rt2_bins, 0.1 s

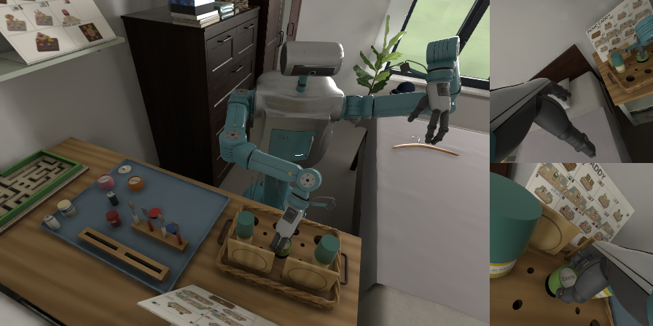R 661 -74 91, 0 0 -100, 78 -63 0, 47, tips 16 16 125, 21 78 126, 4 79 125. L 431 320 394, 0 0 -100, -100 0 0, 96, tips 15 12 123, 21 -106 124, 4 -106 125. Base. Camera 1072 -215 778, -75 0 -66, -3 100 4

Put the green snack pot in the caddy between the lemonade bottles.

0 128 128 125 128 128 128 168 128 126 128 127 129 128 128 128 128 128 128 128 128 128 128 0 128 128 128 128 128 128 128 128 128 128 128 128
